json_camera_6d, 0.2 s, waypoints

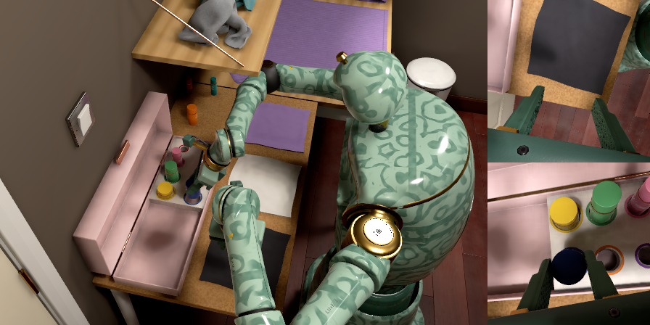R -141 60 1291, -51 51 69, 12 -75 65, 39. L -13 192 1057, 1 52 85, 98 17 -11, 60. Base. Camera 1113, 2 -65 -76
{"right": {"position": [-0.141, 0.060, 1.291], "rotation": [-0.849, -0.415, -0.327, 0.118, -0.752, 0.648], "gripper": 0.039}, "left": {"position": [-0.013, 0.192, 1.057], "rotation": [0.209, -0.836, 0.507, 0.978, 0.175, -0.115], "gripper": 0.060}, "base": [0.000, 0.000, 0.000]}

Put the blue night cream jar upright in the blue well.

{"right": {"position": [-0.142, 0.069, 1.298], "rotation": [-0.848, -0.416, -0.328, 0.117, -0.751, 0.650], "gripper": 0.033}, "left": {"position": [-0.013, 0.192, 1.057], "rotation": [0.198, -0.839, 0.507, 0.980, 0.166, -0.109], "gripper": 0.060}, "base": [0.000, 0.000, 0.000]}
